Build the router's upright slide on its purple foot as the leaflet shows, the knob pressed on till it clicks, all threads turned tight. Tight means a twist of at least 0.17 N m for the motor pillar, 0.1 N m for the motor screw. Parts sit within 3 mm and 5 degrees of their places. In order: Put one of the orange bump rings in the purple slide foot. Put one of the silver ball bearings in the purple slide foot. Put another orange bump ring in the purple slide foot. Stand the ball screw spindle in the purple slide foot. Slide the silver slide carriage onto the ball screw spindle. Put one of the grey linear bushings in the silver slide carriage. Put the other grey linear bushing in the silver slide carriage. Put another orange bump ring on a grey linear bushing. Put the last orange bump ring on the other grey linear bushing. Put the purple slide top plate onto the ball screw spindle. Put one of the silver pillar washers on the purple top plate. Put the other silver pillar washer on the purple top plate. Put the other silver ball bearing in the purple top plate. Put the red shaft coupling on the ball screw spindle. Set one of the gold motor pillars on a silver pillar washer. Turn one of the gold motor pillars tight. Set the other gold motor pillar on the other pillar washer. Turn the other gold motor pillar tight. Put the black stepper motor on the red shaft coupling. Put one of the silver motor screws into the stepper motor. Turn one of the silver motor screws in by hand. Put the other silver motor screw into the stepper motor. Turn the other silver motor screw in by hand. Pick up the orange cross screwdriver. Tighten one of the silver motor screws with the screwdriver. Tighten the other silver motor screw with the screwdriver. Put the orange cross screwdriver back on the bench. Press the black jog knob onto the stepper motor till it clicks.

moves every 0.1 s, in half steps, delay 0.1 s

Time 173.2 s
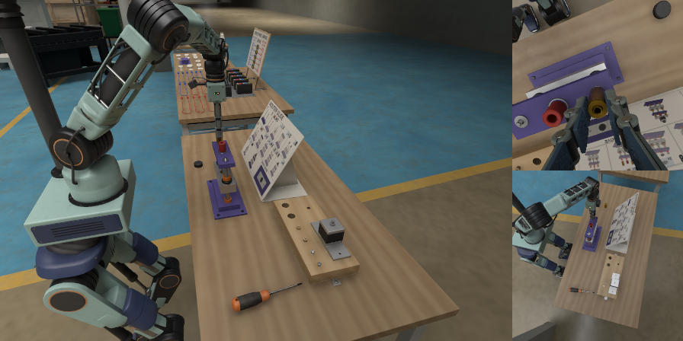C532 R469606496499600501496499600022e452510415

R500498500498612499500
R500498500498612499500
R500498500498612499500
R500498500498612499500
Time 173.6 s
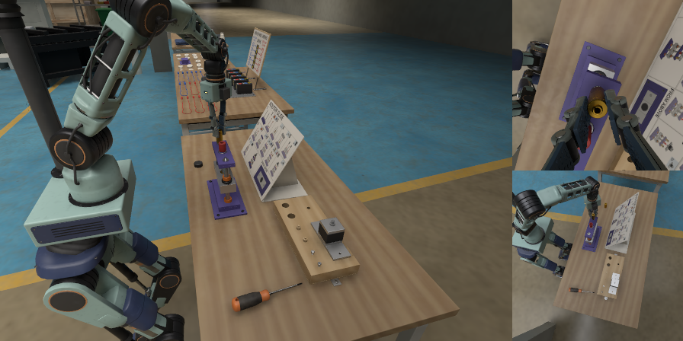C532 R469606496499600500572500570022e443503420

R501498498500610500500e470484517
R501498498500612500500
R501498498498612499500
R500498500498612499500
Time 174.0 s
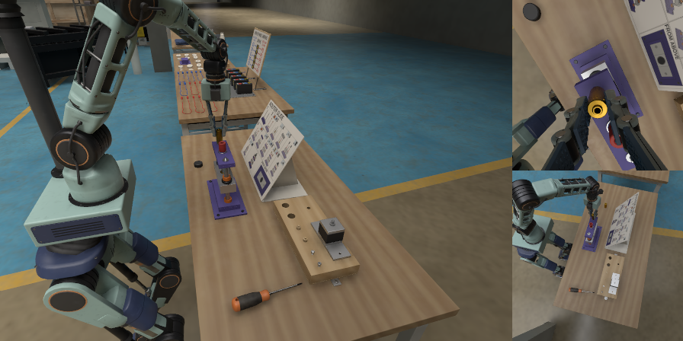C532 R469606496499600501600500504022e435499424

R500498500498610499500
R500498500500612500500
R500498500500612500500
R500498500500612500500e485494510
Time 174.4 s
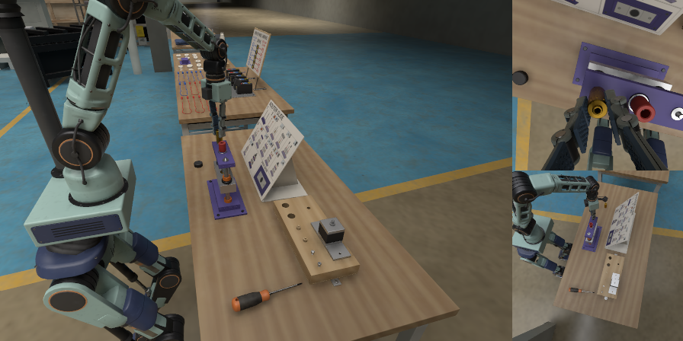C532 R469606496500600501563501422022e430497428

R500498500500610500500
R500498500500612500500
R500498500498612499500
R500498500498610499500
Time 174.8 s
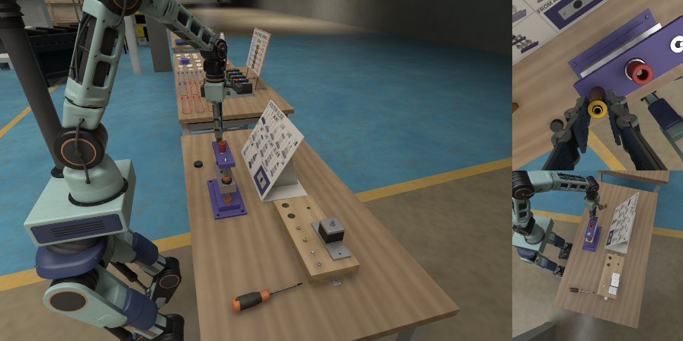C532 R469606496500600501494501400022e426496431

R500498500500612500500
R500498500500610500500
R500498500500604500500
R500498500500566500500
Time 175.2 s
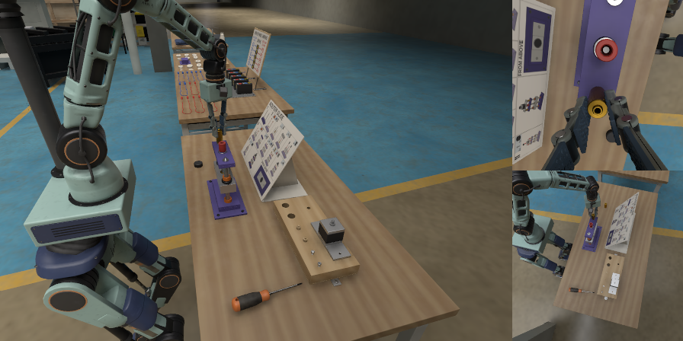C532 R469606497500600501417500445022e423495433

R500498500500524500500
hold
hold
R500498500500498500511
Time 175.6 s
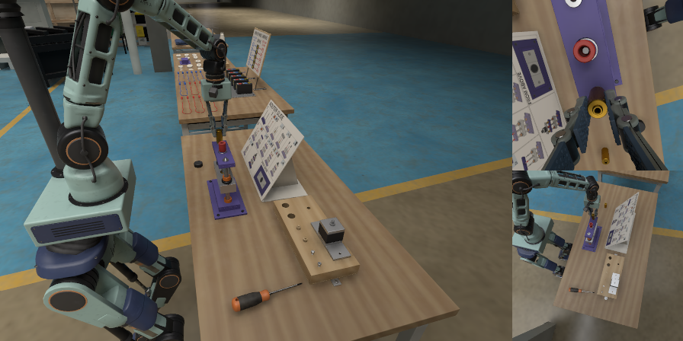C532 R469606497500600501404500472022e422495434

R500498500500490500500
R500500500500452500500
R500502500500412500500e516504488
R500500500500392500500
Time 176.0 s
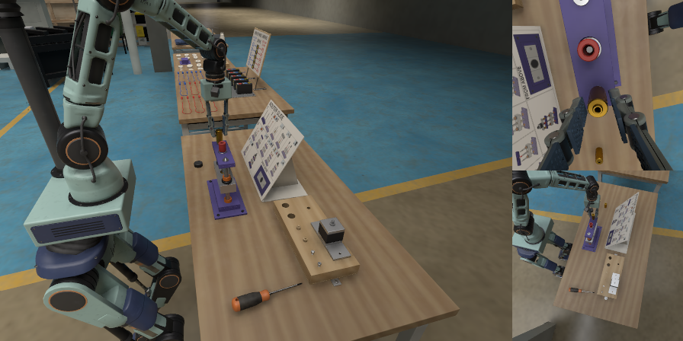C532 R469606497500600501409500458033e422495434

R501500498500390500500
R500500500500390500500
R498502499500390500500
R500500500500390500500
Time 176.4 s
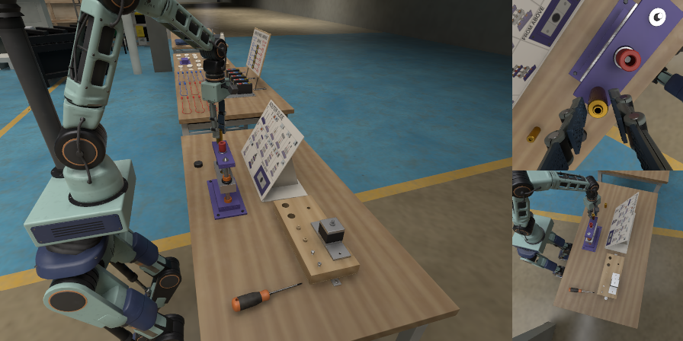C532 R469606497500600501469501405033e425496431

R500500500500388500500
R500500500500390500500e522508485
R500500500500392500500
R501500498500392500500
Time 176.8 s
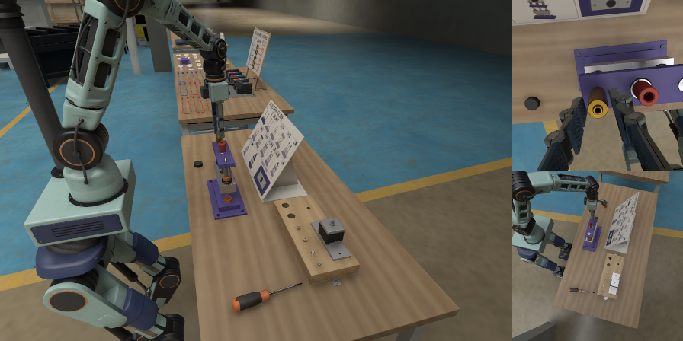C532 R469606497500600501550501413033e429497428

R500500500500388500500
R500500500500388500500e529510482
R500500500500390500500
R500500500500390500500
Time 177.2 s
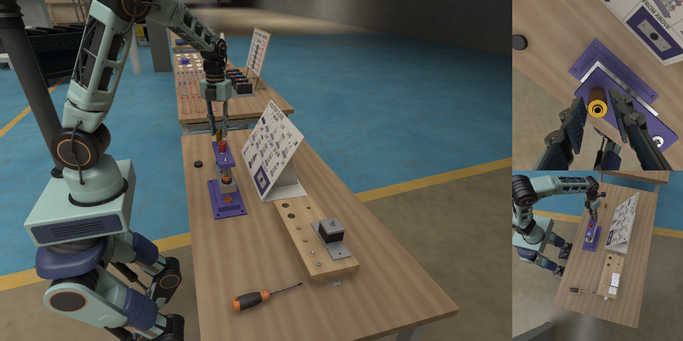C532 R469606496500600501597500477033e434498425

R499500502500390500500
R500500500500390500500e537520479
R501500498500390500500
R500502500500390500500
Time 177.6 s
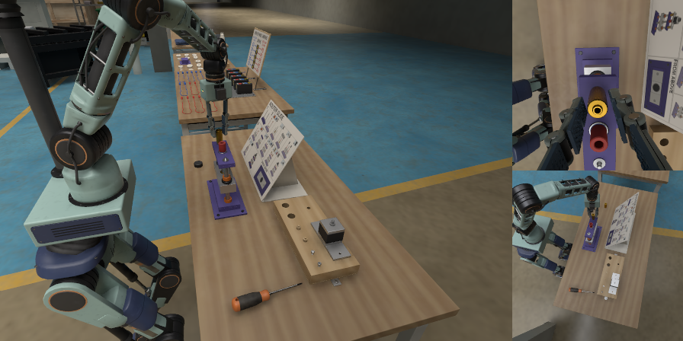C532 R469606496500600501588500547033e441502421

R500500500500390500500
R500500500500392500500e545532477
R500500500500390500500
R500502500500390500500
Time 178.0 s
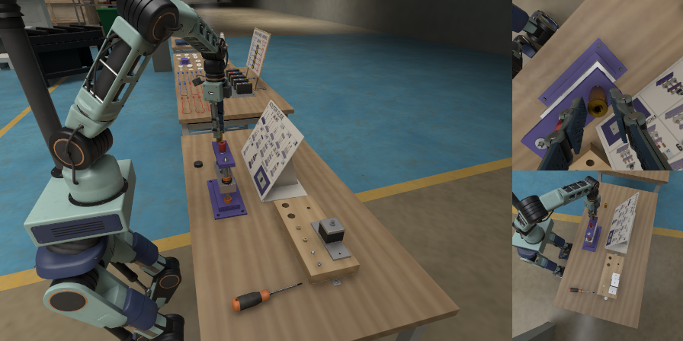C532 R469606496500600500515500599033e449508416

R500502500500390500500
R500500500500388500500
R500500500500398500478e540544486
R500500500500436500500
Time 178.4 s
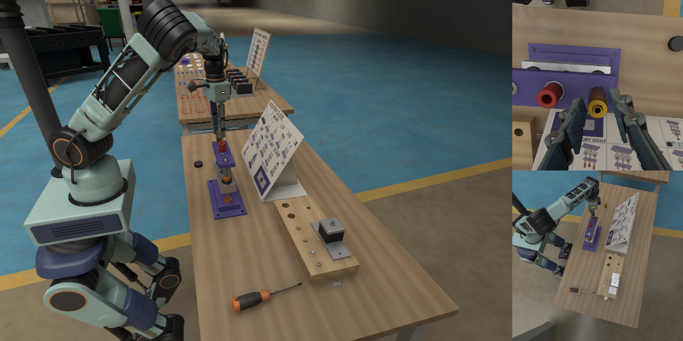C532 R469606496500600500437500578033e458516412

R500500500500484500500
R499500502500540500500
R500500500500586500500
R500500500500608500500
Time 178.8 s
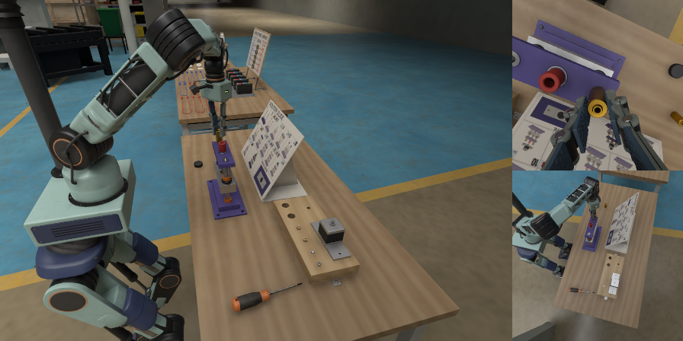C532 R469606496500600500425500567022e460518411

R500500500500612500500
R500500500500612500500
R500500500498610499500e459466521
R500500500498612499500
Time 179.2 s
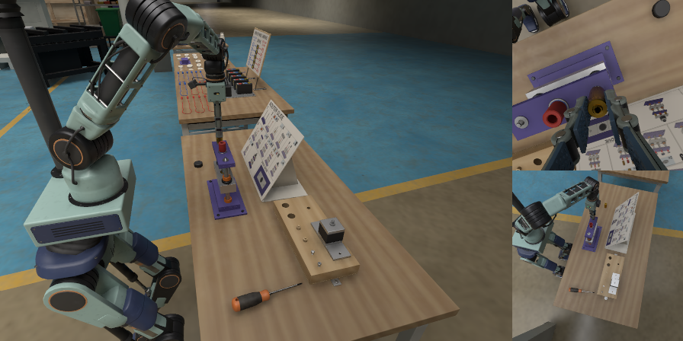C532 R469606496499600501497499600022e451509415

R500500500498612499500
R500500500498612499500
R500500500498610499500
R500500500500610500500e469484519
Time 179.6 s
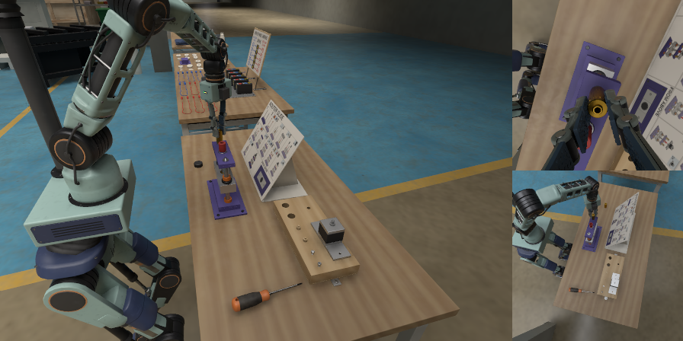C532 R469606496500600501573500569022e442503420

R500500500500612500500
R500500500500612500500
R500500500500610500500
R500500500500610500500
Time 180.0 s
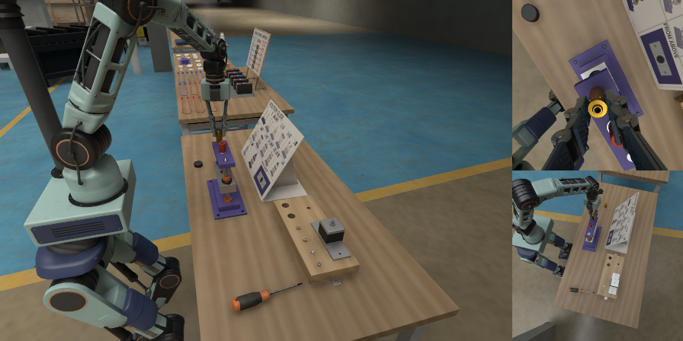C532 R469606496500600501600500492022e435499424

R500500500500610500500
R500500500500610500500
R500500500500610500500
R500500500500612500500e489496512
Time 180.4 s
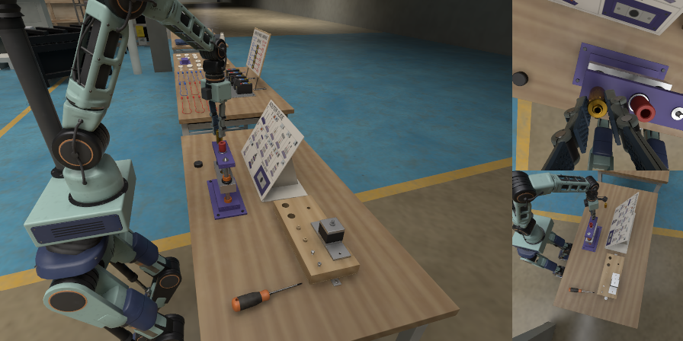C532 R469606496500600501570500429022e429497428

R500500500500610500500
R500500500500610500500
R500500500500612500500
R500500500500610500500
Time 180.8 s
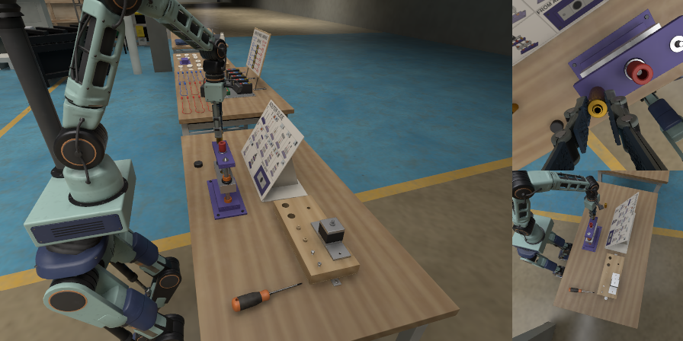C532 R469606497500600500494501400022e426496431

R500500500500610500500
R500500500500612500500
R500500500500604500500
R500500500500564500500
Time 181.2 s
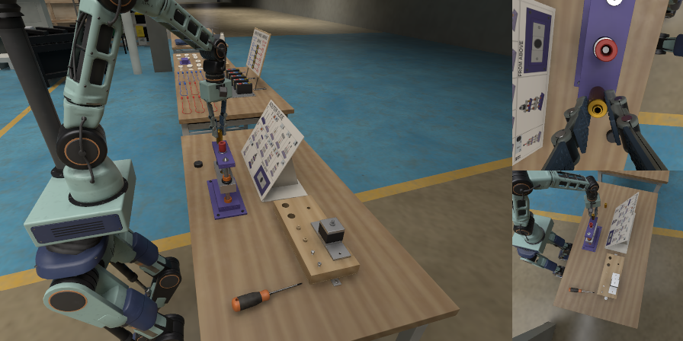C532 R469606497500600501416500445022e423495434

R500500500500522500500
R500500500500504500500
hold
R500500500500500500511
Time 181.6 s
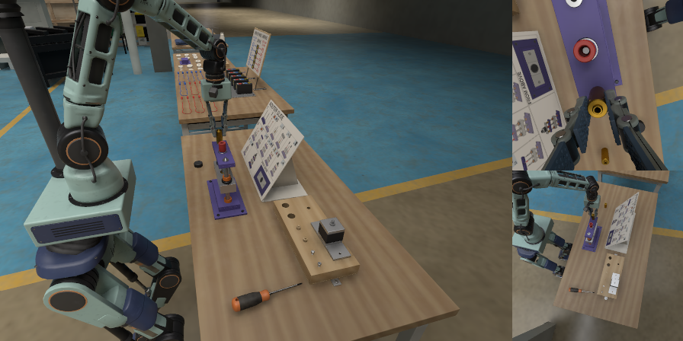C532 R469606497500600501404500472022e422495434

R500500500500498500500
R500500500500490500500
R500500500500452500500
R501500498500412500500e516504488
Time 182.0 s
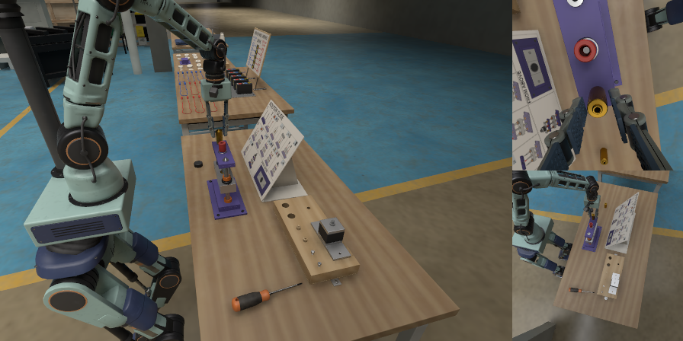C532 R469606497500600501405500469033e422495434

R500500500500392500500
R500500500500390500500
R499500502500390500500
R500500500500388500500
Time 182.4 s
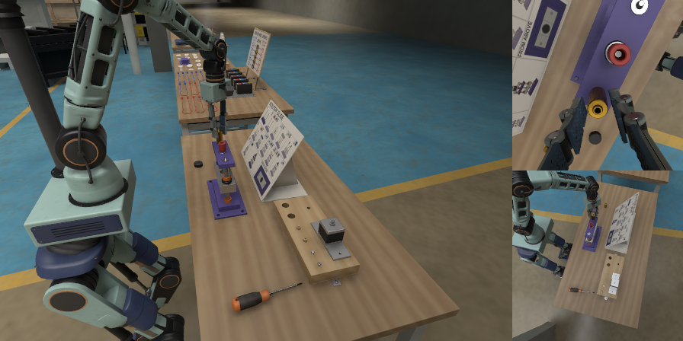C532 R469606496500600501441501419033e425496432

R501500498500388500500
R500500500499390502500
R500500500500390500500e524506486
R500500500500390500500
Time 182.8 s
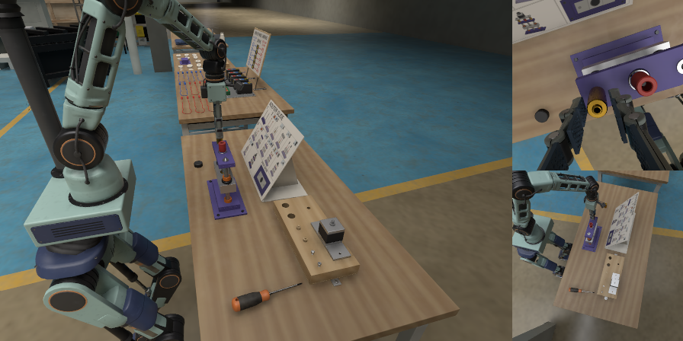C532 R469606496500600500530500405033e428496430

R501502498500390500500
R500500500500390500500
R500500500500390500500
R500500500500390500500e531514481
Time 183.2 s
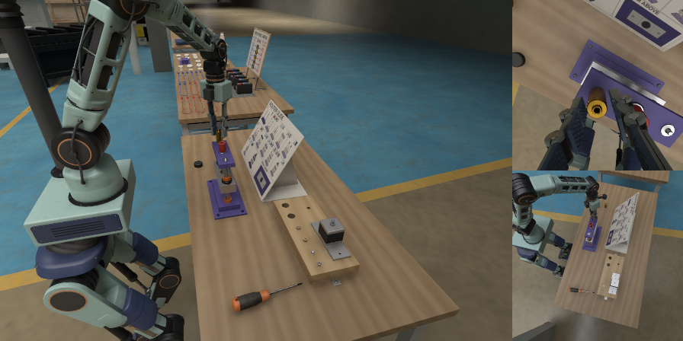C532 R469606496500600500590500457033e432498426

R500500500500390500500
R500500500500390500500
R499502502500390500500
R500502500500390500500
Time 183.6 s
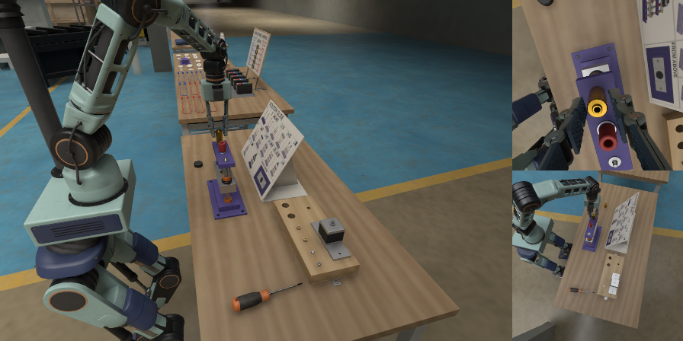C532 R469606496500600501593500538033e439501422

R500500500500390500500e540526477
R500500500500388500500
R500500500500390500500
R500500500500392500500
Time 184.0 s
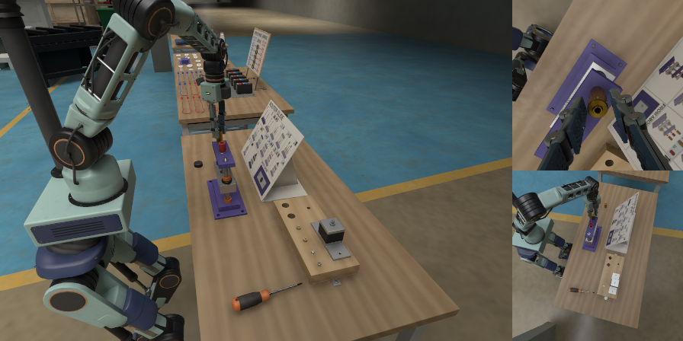C532 R469606496500600501534499594033e447506417

R500500500500390500500
R500500500500396500478e544540483
R500500500500434500500
R500502500500482500500
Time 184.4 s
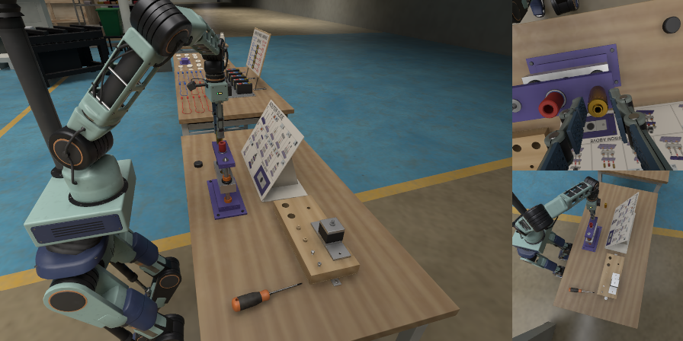C532 R469606496500600500457500590032e456513413

R500502500500542500500
R500502500500588500500
R500502500498606499500
R500502500498610499500
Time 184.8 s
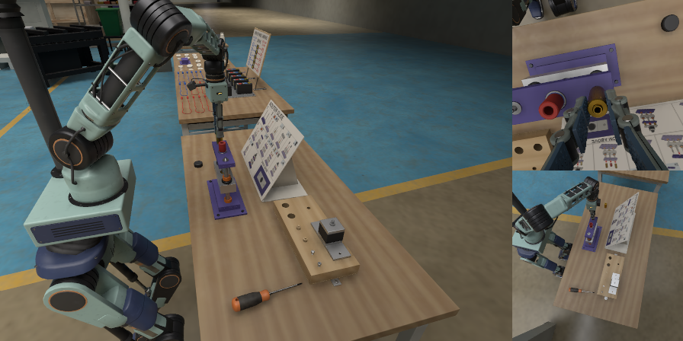C532 R469606496500600501478499597023e453511414

R500502500500610500500e461472522
R500502500500610500500
R500502500500610500500
R500502500498612499500
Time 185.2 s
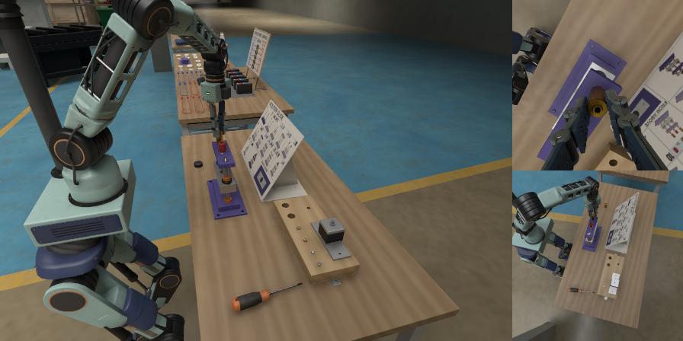C532 R469606496500600501548499588023e444504418

R500502500498612499500
R500502500500610500500e472486521
R500502500500608500500
R500502500500610500500
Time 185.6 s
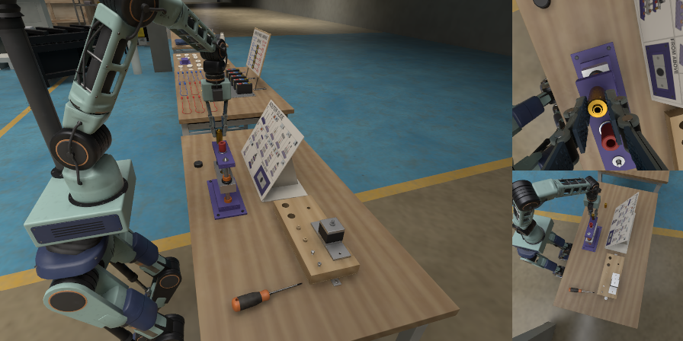C532 R469606496500600501599500513023e436500423

R500502500500612500500
R500502500500612500500
R500502500500612500500
R500502500499612502500
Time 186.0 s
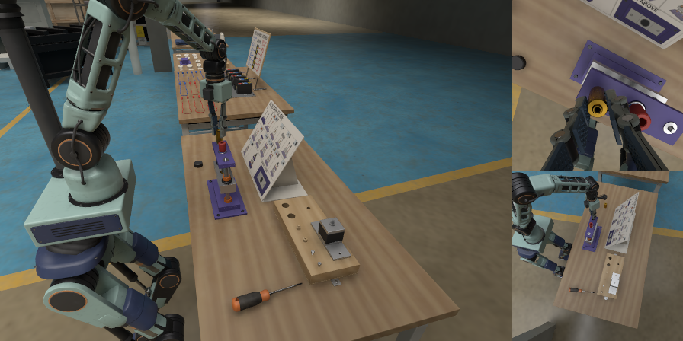C532 R469606496500600501577500436023e430497427

R500502500499612502500e489498512
R500502500500610500500
R500502500498610499500
R500502500498610499500
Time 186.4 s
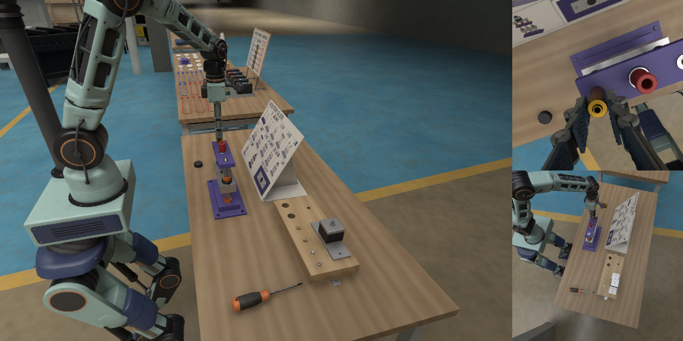C532 R469606496500600501504501400023e427496430

R500500500500612500500
R500500500500610500500
R500500500500612500500
R500500500498604499500
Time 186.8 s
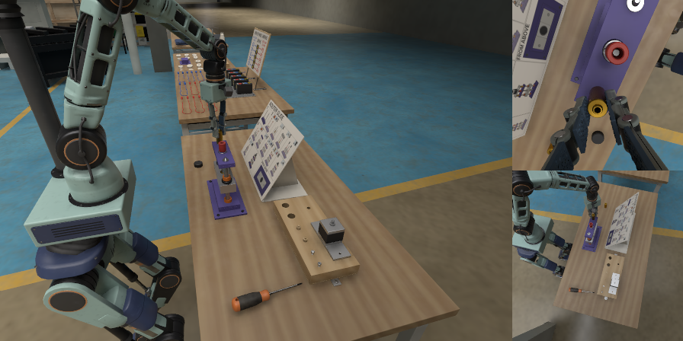C532 R469606497500600501430500429023e423496433

R500500500498564499500
R500500500500524500500
hold
hold
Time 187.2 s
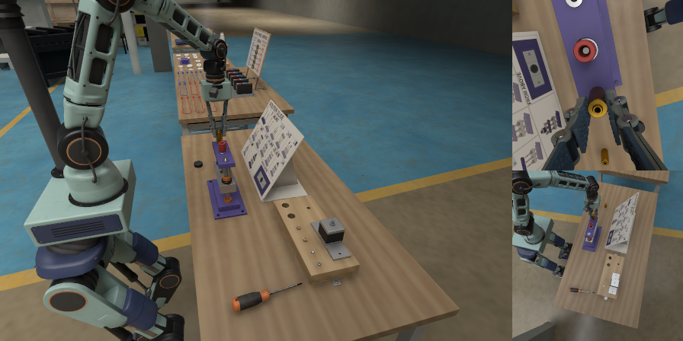C532 R469606497500600500404500471022e422495435

R500500500500498500511
R500500500500490500500
R500500500500452500500e509500491
R500500500500412500500
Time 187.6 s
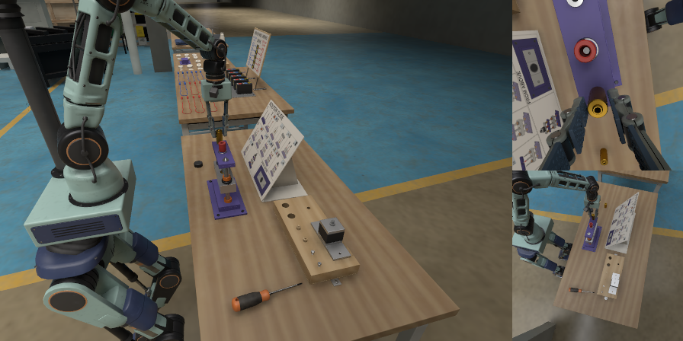C532 R469606497500600500405500469033e422495435

R501500498500392500500
R500502500500390500500
R500502500500388500500
R500500500500390500500
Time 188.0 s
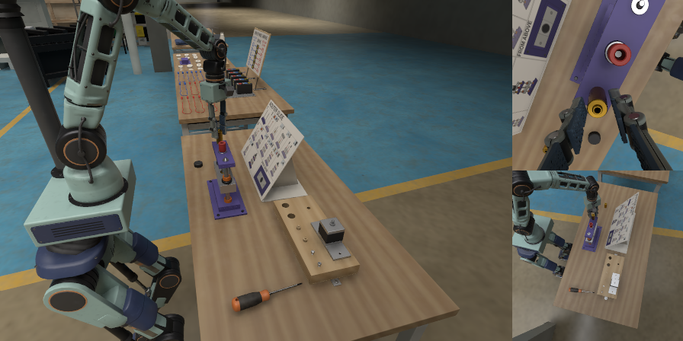C532 R469606496500600500450500413033e424496432

R500500500500390500500e519504486
R500500500500390500500
R501500498500390500500
R500500500499388502500
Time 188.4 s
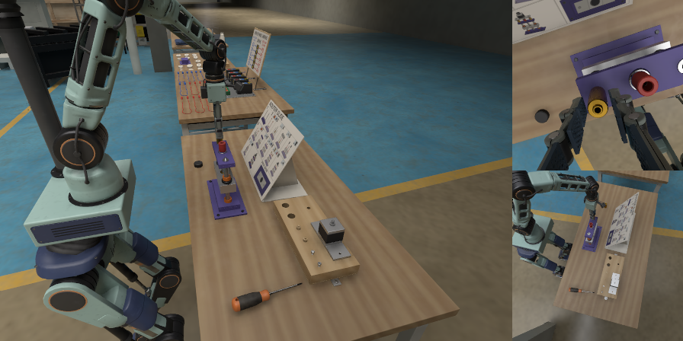C532 R469606496501600500529500404033e428496430

R500500500499388502500
R502500501500390500500
R500500500500390500500e527510481
R500500500500390500500
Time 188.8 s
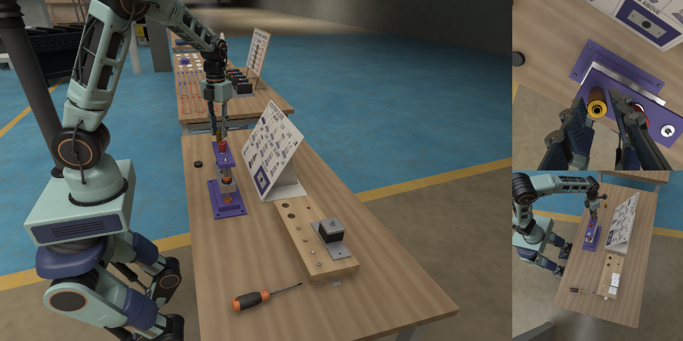C532 R469606496500600500590500457033e432498427

R500500500500390500500
R498500499500388500500
R500500500500388500500e538520477
R502500501500390500500
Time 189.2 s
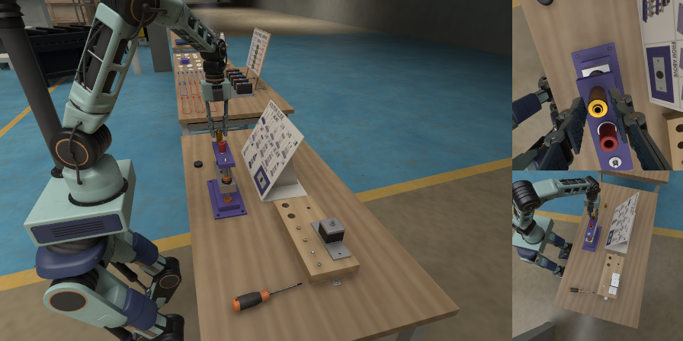C532 R469606496500600500593500538033e438500422

R500502500500390500500
R500502500500390500500
R500500500500392500500
R500500500500390500500e547538478
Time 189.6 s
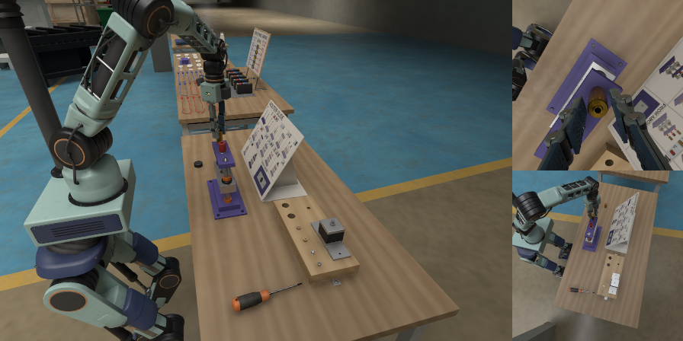C532 R469606496500600500535500594033e446505417

R500500500500390500500
R500500500500396500478
R500500500500436500500
R500502500499482502500
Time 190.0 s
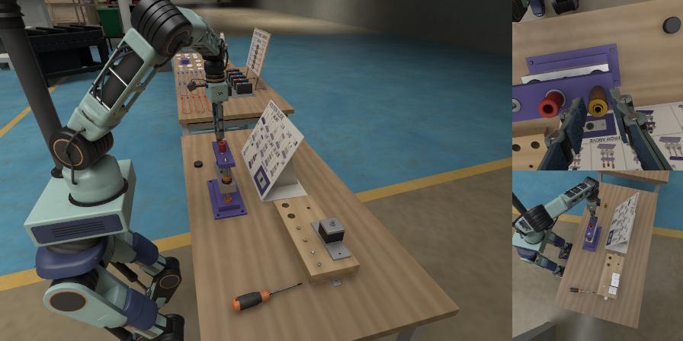C532 R469606496500600501465500594033e456513413

R500502500500542500500
R500502500500588500500
R500502500500608500500
R500502500498610499500e461468522
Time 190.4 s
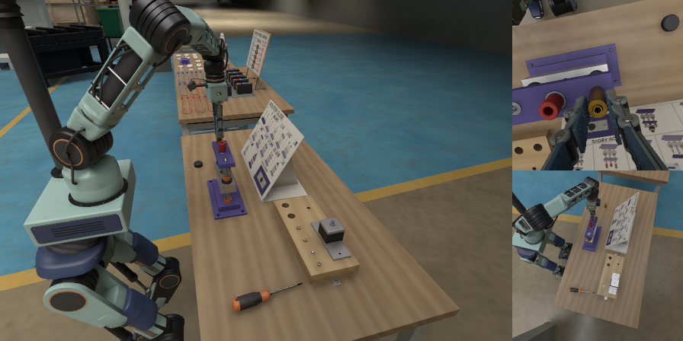C532 R469606496500600501478499597023e453511414

R500502500498612499500
R500502500500612500500
R500502500500612500500
R500502500500608500500
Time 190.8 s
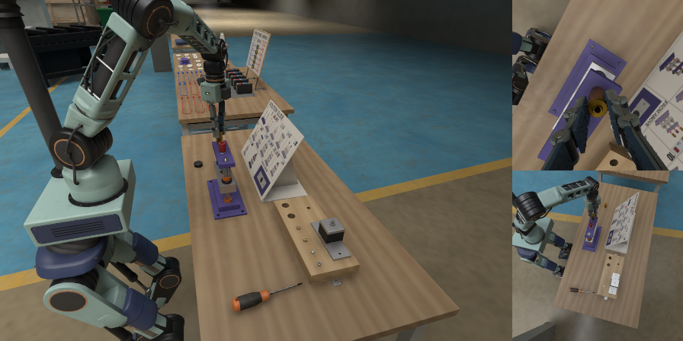C532 R469606496500600501557499582023e444504419

R500502500498612499500
R500502500498612499500
R500502500500610500500e476488519
R500502500500612500500
